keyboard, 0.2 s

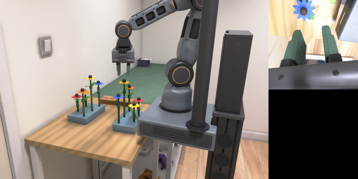R -46 248 1003, 0 100 9, 100 1 -5, 30. Base. Camera 544, 0 31 95, 100 -1 0

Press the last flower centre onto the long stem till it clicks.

> d2 r3 s39 k3 z36
